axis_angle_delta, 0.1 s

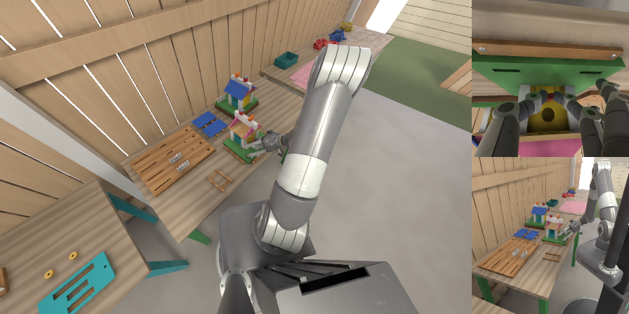R 554 -94 61, 56 49 -67, -61 79 7, 6, tips 0 -16 175, 30 93 177, 0 13 177, -30 93 177. Base. Camera 8 143 813, 53 -11 -84, -20 -98 0

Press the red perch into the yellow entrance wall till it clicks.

gripper: 0.0; thumb: 0.0 1.1 -0.4; index: 0.0 0.1 0.0; middle: 0.0 -1.9 -0.9; ring: 0.0 0.1 0.0
base: 0.0 0.0 0.0
